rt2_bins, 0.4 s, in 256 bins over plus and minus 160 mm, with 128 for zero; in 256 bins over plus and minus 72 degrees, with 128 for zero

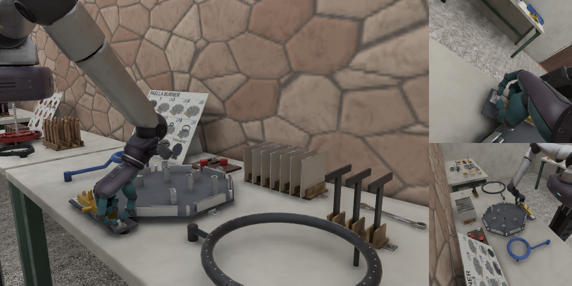R 253 -265 842, -1 0 -100, -96 -28 1, 2, tips 16 33 107, 23 57 109, 7 44 68, -10 41 60, -22 40 55. Base. Camera 157 -1024 1189, 41 89 -22, 91 -42 -2

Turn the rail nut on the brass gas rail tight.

0 128 128 128 128 128 114 255 129 131 127 128 126 127 128 129 128 128 129 128 128 129 127 128 128 128
